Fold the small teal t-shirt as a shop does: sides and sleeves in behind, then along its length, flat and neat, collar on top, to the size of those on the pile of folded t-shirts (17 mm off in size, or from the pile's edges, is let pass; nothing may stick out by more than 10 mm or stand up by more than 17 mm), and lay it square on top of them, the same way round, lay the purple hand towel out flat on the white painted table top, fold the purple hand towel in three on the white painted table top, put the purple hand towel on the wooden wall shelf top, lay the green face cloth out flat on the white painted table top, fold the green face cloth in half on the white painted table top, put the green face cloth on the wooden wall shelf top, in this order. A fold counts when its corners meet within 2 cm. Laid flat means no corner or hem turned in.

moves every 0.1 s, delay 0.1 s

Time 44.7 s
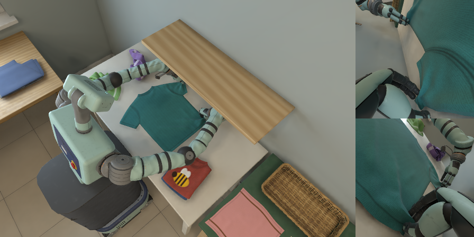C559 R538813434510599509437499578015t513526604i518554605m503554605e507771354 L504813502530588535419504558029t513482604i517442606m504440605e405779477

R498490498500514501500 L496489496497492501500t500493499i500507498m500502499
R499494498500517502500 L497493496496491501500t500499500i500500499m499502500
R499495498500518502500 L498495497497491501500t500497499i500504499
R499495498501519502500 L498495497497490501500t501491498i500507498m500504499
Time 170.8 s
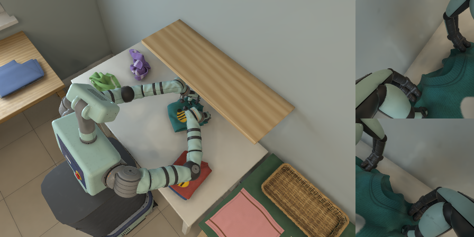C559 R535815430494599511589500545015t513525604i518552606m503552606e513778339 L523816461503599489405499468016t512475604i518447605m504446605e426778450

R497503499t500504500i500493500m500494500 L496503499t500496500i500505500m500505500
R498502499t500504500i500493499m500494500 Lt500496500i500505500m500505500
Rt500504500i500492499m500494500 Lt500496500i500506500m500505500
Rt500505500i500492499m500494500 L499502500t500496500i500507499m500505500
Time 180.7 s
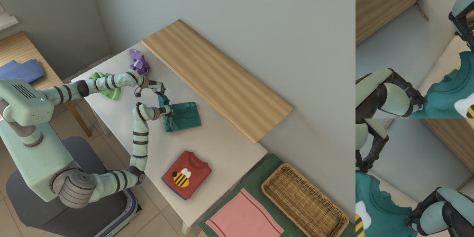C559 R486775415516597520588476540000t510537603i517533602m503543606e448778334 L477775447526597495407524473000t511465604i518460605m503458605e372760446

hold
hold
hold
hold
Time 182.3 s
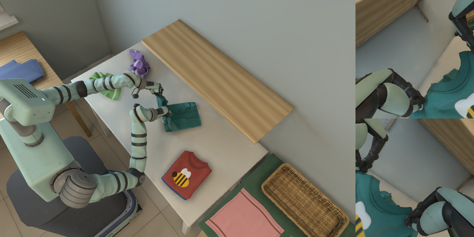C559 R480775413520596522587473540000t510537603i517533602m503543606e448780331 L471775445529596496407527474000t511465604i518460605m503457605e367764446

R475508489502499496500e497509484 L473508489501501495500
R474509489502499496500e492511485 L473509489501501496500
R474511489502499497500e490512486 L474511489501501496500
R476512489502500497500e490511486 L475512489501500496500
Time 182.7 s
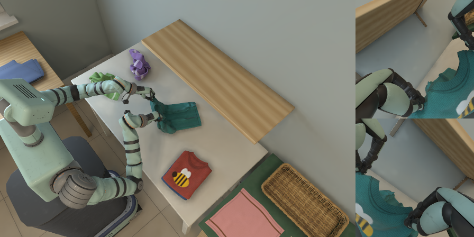C559 R469780408525593526585466540000t510537603i517533602m503543606e445785323 L459780440536593498409534475000t511465604i518460605m503457605e354772446

R477514489501500497500 L475514489501500497500
R477516489501499497500 L476516489501500497500
R478518489501499497500 L477518489500499497500
R478518489501499497500 L478518488500499497500
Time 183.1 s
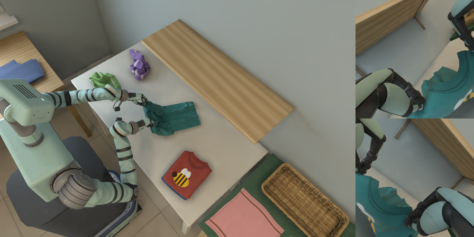C559 R459787404530591528583461540000t510537603i517533602m503543606e440790316 L449787436541591499412539475000t511465604i518460605m503457605e341780441

R479518489502499497500e495505483 L479518488501500497500
R480519489502499497500e497503483 L479519489502499497500
R482520489501499497500e497503483 L479520489501498497500
R483520489501498497500 L480521489501498496500
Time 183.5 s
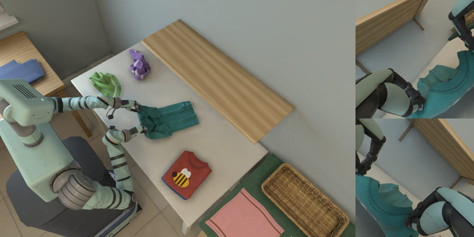C559 R451796399534589531580456540000t510537603i517533602m503543606e438792308 L440796431545589501414544474000t511465604i518460605m503457605e329786434

R482520490502498497500 L480520489501499496500
R482520489502498497500 L480520488501499497500
R483518488501498497500 L481518487501498497500
R484516488501498498500 L482516487501498497500
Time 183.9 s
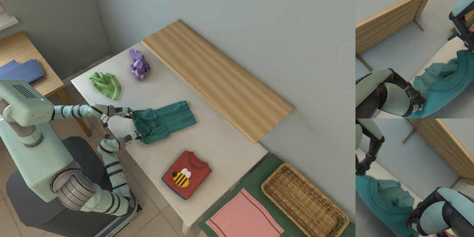C559 R443805395537586534576451542000t510537603i517533602m503543606e436793301 L431805426550587503417549472000t511465604i518460605m503457605e318790424

R487513490501499498500e499500490 L485512489501499497500
R491508492 L490508492501499498500
R495503496 L495504496
hold
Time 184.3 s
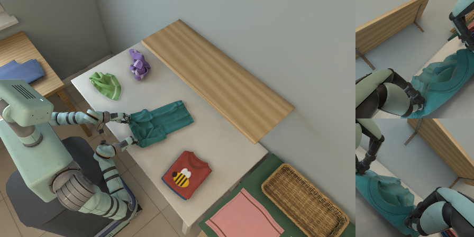C559 R439809391539585535575449542000t510537603i517533602m503543607e435793298 L427809423552585505419552472000t511465604i518460605m503457605e312792418

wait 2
L499498499
hold
R500499499
hold
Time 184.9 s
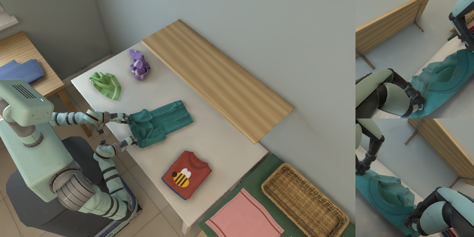C559 R439809391538585535575449542000t510537603i517533602m503543607e435793298 L427809423552585505419551472000t511465604i518460605m503457605e312792418

R500499499501500499500
hold
hold
R500499499 L499500499
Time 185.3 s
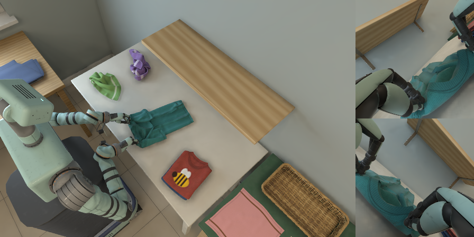C559 R439809391539585536575448542000t510537603i517533602m503543607e435793298 L427809423552585505419551472000t511465604i518460605m503457605e312792418

R500501499 L499502499
R499503499 L500504499
R499505499 L500505499
R499504499499499500500 L499504499
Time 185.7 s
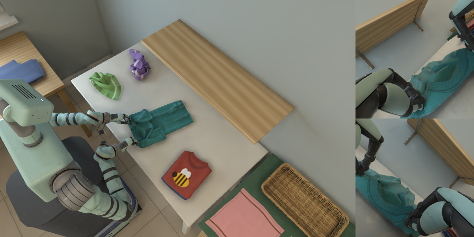C559 R439811391539585536575448542000t510537603i517533602m503543607e435793297 L427811423552585505419551472000t511465604i518460605m503457605e312792417

R499502499 L499503499
R499500499500500501500
hold
hold
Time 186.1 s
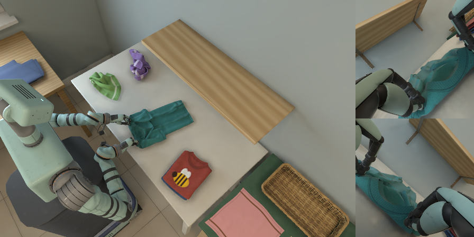C559 R439812391538585535575449542000t510537603i517533602m503543607e435793297 L427812423552585505419551472000t511465604i518460605m503457605e311792417

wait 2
Rt507529483i498487491m502486492 Lt506469482i497520488m501511493
Rt505513493i500501499m501497496 Lt504485492i499505496m500502497
R499500499t503493500i502518504m501509498 Lt502506499i500488501m500490499
Rt503485501i501521503m501511498 L498499499500499501500t502513501i500484501m501487500
R499499500t503481503m501513500 Lt502516501i500484500m501488500
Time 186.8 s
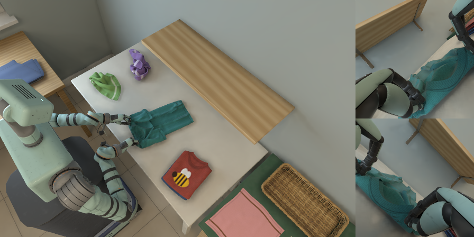C559 R439812391538585535575449542000t510537602i518540603m503548605e435793297 L427812423552585505419551472000t512465603i518454605m503452604e311792416

R499499500t502486502i499511501m500508500 Lt501511501i500491500m501493501
R499499499t500495501m500503501 Lt500504500i500497500m500498500
hold
Rt500501500i500501500 Li500501500m500501500
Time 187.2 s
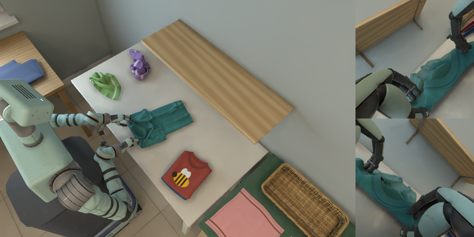C559 R439813391538585535575449542023t513521605i517556605m504557606e435793297 L426813423551586505419551471023t513478604i518443605m503443605e311792416

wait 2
R497499498499500501500 L496498498500500501500
R493499497499500502500 L493499497500500502500
R490499496499501502500 L490499495499501502500
R488499495499501503500 L488499494499501503500
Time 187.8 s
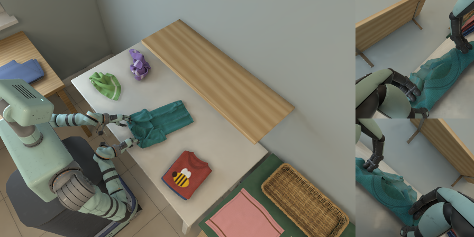C559 R437813390536587534576451543023t513522605i518556605m504557606e432794297 L424813422550587505418549471023t513478604i518443605m504443605e309792416

R486498493498500504500e492503498 L486498493499500504500
R485496493498500504500e492503499 L485496493498500504500
R487494494497500504500 L487494494498500505500
R489492495497500505500 L490492495498500505500
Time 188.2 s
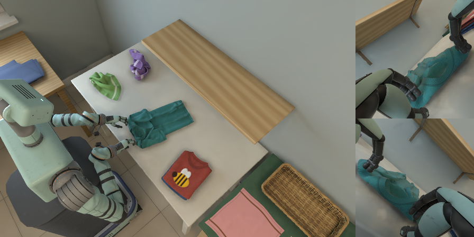C559 R431812388532589532579457544023t513522605i518556605m504557606e428795296 L418812419545589503415543470023t513478604i518443605m504443605e305791416

R493489497498500505500 L493489496499500505500
R496486498498500504500 L496486497499500505500
R497483498497500504500 L498483498498500505500
R498481498497500504500 L499481499498500505500
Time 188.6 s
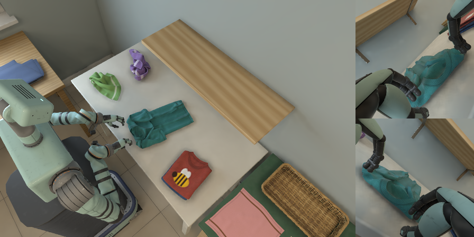C559 R428807387525593528582464546023t513522605i518556605m504557606e423797297 L415807418538593500412536469023t513478604i518443605m504443605e307790418

R499481499498500504500 L499480499499500505500
R500482500498500504500e492502510 L500482499499500505500e514499510
R502483500498500504500e493501511 L502483500499500504500
R503483501498500504500e491501512 L503483501498500504500
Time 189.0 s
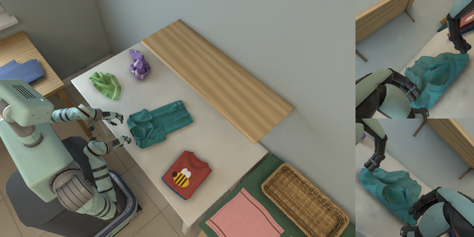C559 R427800387519595524584472547023t513522605i518556605m504557606e419797301 L415800418531595498410529469023t513478604i518443605m504443605e313790422

R504484502498501504500 L505483502498500505500
R505484502498501504500 L506483502499500505500
R507485502498500504500 L506484502499500504500
R507486503498500503500 L507486502499500504500
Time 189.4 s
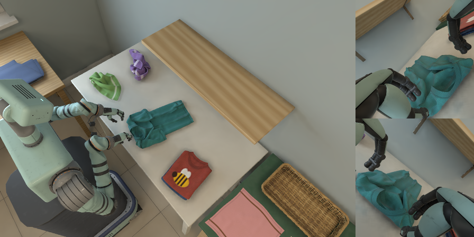C559 R429793388512597521586479547023t513522605i518556605m504557606e414798307 L417793419524597496408522468023t513478604i518443605m504443605e322790426

R506488502499500502500 L506489502499500503500
R505491501499500501500 L505491502499500502500
hold
R500498499500500500500
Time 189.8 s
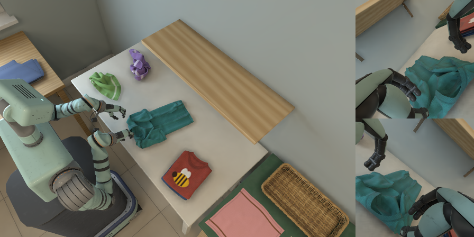C559 R432789389509598519586483548023t513522605i518556605m504557606e412797312 L420789420520598494407517468023t513478604i518443605m504443605e328790428

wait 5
L500499499
hold
hold
R505498498500496500500 L503501499501499502500t500498500i500502500m500502500
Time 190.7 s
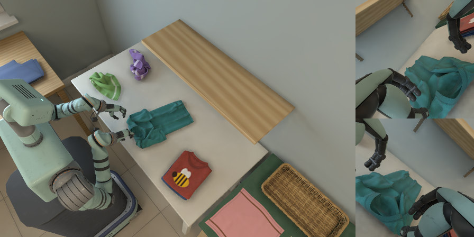C559 R432789389509598519586483548023t513522605i518556605m504557606e412798312 L420789420520598494407517468023t513478604i518443605m504443605e328790428

R512497497500492500500 L506503499501498503500t500497500m500501500
R519497496500488499500e530497489 L509505500501497503500t501488497i500508498m500504499
R523497496499485499500e544494485 L510508501501497504500t500499500i500502500m500501500
R524497496499483499500e548490482 L511509500501497505500t501491498i500506498m500504499
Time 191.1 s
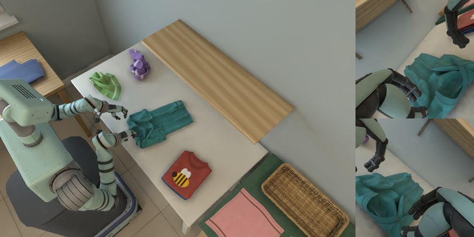C559 R438789388507598519578483560023t513522605i518556605m504557606e425796307 L423792420516599496407514465013t513472603i518448604m504446605e333790427

R524496497499482499500e545487479 L511509500501496505500t500505502i500497501m500499501
R524497498499481499500 L509509500501496505500i500497501
R523498499499481499500 L507510500501496504500
R521499500499481499500 L506510500501497503500m500499500
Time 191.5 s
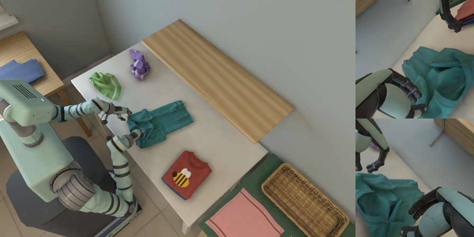C559 R449788387503598518558483580023t513522605i518556605m504557606e443789298 L427797421508600498409507460016t513474604i518447605m504446605e339791424

R520500501499482498500 L505509501501498503500
R519500503498482498500 L505509501501498503500
R519501504498482498500 L504510500501498503500
R518502504498482498500 L503510500501498503500
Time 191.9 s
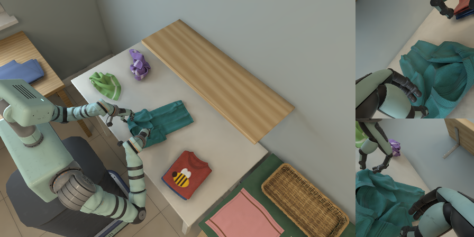C559 R458789388501599516533485593023t513522605i518556605m504557606e456781293 L430802421504600499410503456018t513476605i518446605m504445605e342791423

R516502504499484497500 L502508500501498502500
R511502503499487498500 L501506500500499502500
R507501502499491499500 L500504500
R503500502500495499500
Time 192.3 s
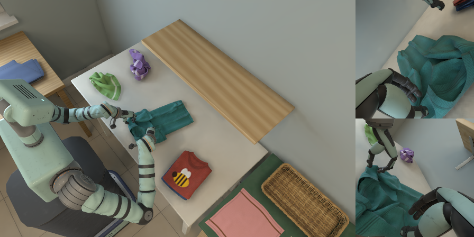C559 R465790390501599514511486598023t513522605i518556605m504557606e461775292 L431806422500600500411500454018t513476605i518446605m504445605e343791423

R500499501 L499500499
L499499499
hold
hold
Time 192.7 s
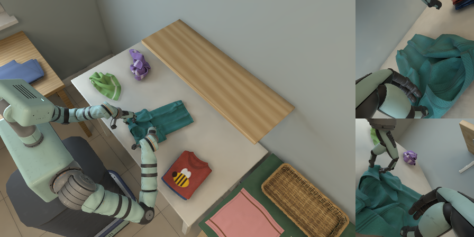C559 R465791390501599514508486599023t513522605i518556605m504557606e461775293 L431806421500600500411500454018t513476605i518446605m504445605e343791422

hold
hold
R498499500 L498498501
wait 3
L500501499500498500500
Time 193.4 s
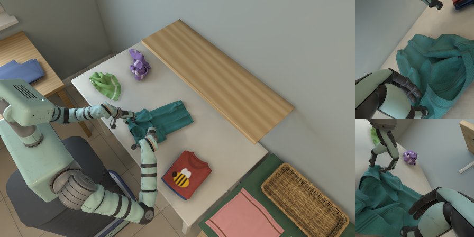C559 R465791390501599514508486599023t513522605i518556605m504557606e461775293 L431806422500600500411500454018t513476605i518446605m504445605e342791423

L500504499501497500500
L499507499501496500500
L499510499500495500500
L499510499500495500500
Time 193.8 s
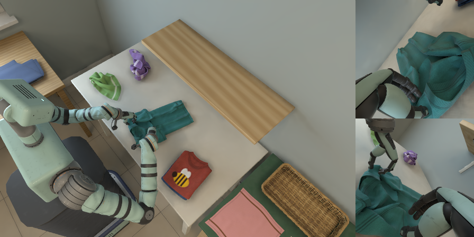C559 R465791390501599514508486599023t513522605i518556605m504557606e461775293 L431809421500600500413500450018t513476605i518446605m504445605e342792421

L499509499500495500500
L499508499500496500500
L500506499500497499500
hold
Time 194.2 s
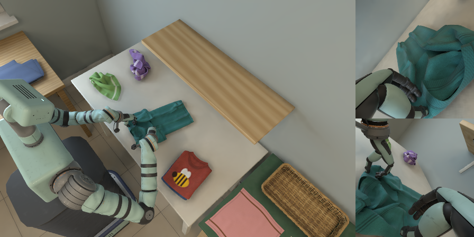C559 R465791390501599514508486599023t513522605i518556605m504557606e461775293 L431813421499600500417500444018t513476605i518446605m504445605e342793419

L499499499500499500500
hold
L499499500
hold
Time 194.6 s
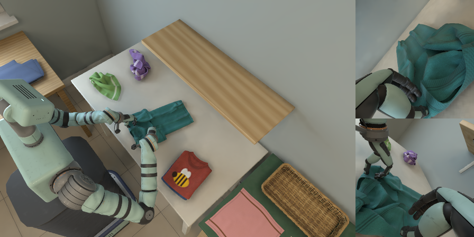C559 R465791390501599514508486599023t513522605i518556605m504557606e461775293 L431814421500600500418500443018t513476605i518446605m504445605e342793418

hold
L499499500
L499500500
L499501500
hold
L499500500
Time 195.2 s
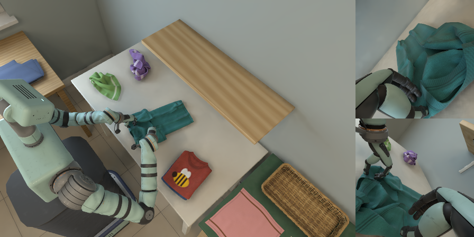C559 R465791390501599514508486599023t513522605i518556605m504557606e461775293 L431815421500600500418500443018t513476605i518446605m504445605e341793418

hold
hold
L499500500
hold
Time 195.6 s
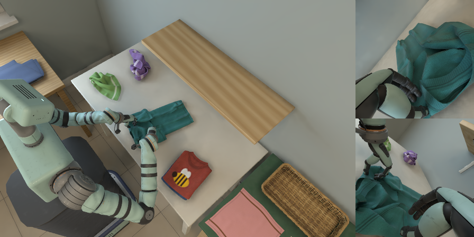C559 R465791390501599514508486599023t513522605i518556605m504557606e461775293 L431815421500600500418500443018t513476605i518446605m504445605e341793418

L499500499
hold
L499500500
hold
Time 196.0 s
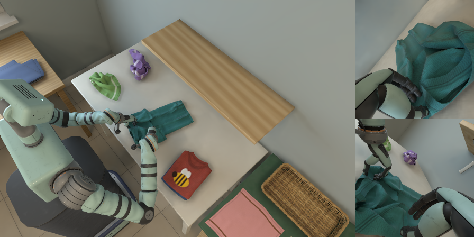C559 R465791390501599514508486599023t513522605i518556605m504557606e461775293 L431816421500600500418500443018t513476605i518446605m504445605e341793418

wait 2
Lt499500499
L499500500
L499501500
Li500499500
L499501500
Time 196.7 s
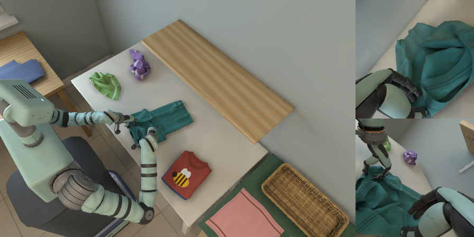C559 R465791390501599514508486599023t513522605i518556605m504557606e461775293 L431816421500600500418500443018t513476604i518446605m504446605e341793419

hold
L499501500
Lt500500501
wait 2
Lt500499500m499499501
Lt500494499i500504500m500504500
L500501501
Lt500494500i500505500m500505500
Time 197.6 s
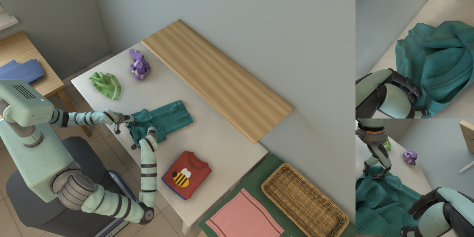C559 R465791390501599514508486599023t513522605i518556605m504557606e461775293 L431816421500600500418500443014t513474604i518448605m503448605e341793419

L500502500i500505500m500505500
L499502500t500495500i500505500
Lt500493499i500506500m500505500
Lt500492499i500506500m500505500
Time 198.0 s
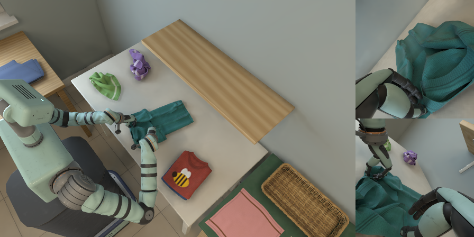C559 R465791390501599514508486599023t513522605i518556605m504557606e461775293 L432816421500600500418500443007t512471605i518451606m503452605e341793419

Lm500505500
Lt500493500i500502499m500505500
L498502500t501493500m500506500
Lt501498499m500506500
